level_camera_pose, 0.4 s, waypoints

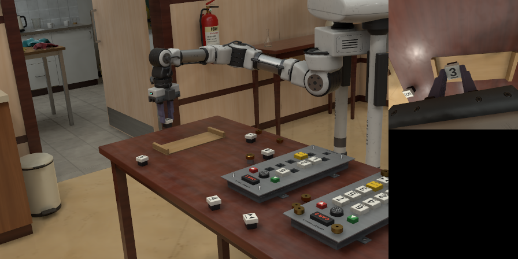R -139 484 1679, 0 100 0, 74 0 67, 29. Base. Camera 585, -2 30 95, 100 8 0
R465621670500600500574500567029 B500500500

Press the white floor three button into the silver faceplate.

R494621644501600500539499592023
